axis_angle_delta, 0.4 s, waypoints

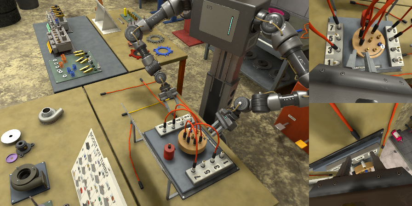R 385 -40 883, 12 69 -71, -91 37 21, 56. L 452 271 972, 55 -32 -77, -51 -86 0, 24. Base. Camera 1221 587 1876, -53 -51 -68, -70 71 2

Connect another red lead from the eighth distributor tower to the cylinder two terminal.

right position: -1.4 -0.4 -0.6; rotation: -0.07 -0.62 0.78 18.9
left position: 0.0 0.0 0.1; rotation: 0.31 -0.94 0.10 0.1
base: 0.0 0.0 0.0
